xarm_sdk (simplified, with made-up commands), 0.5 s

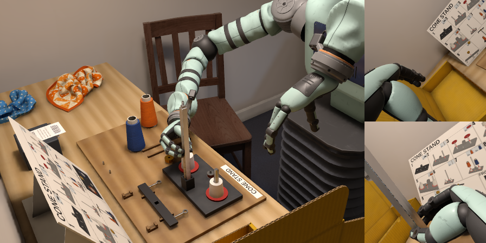R 557 -45 149, -3 99 -17, 100 4 2, 10, tips 13 23 104, 20 46 106, 5 46 105. L 500 269 359, 0 0 -100, -100 0 0, 81, tips 13 10 103, 18 -89 104, 3 -90 105. Base. Camera 892 671 747, -36 -76 -54, -88 46 -6
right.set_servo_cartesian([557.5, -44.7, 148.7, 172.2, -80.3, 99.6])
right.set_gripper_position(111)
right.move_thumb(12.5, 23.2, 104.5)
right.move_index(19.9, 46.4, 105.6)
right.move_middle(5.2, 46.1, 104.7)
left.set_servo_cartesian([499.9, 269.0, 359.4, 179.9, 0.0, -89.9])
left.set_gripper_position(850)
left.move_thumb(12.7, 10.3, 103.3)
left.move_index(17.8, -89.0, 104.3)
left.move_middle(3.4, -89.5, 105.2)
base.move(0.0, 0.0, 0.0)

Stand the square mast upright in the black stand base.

right.set_servo_cartesian([557.7, -44.9, 148.0, 172.3, -80.3, 99.6])
right.set_gripper_position(275)
right.move_thumb(12.7, 14.0, 104.5)
right.move_index(19.9, 60.3, 105.7)
right.move_middle(5.4, 59.1, 104.9)
left.set_servo_cartesian([499.8, 268.8, 359.5, 179.9, 0.0, -90.0])
base.move(0.0, 0.1, 0.0)
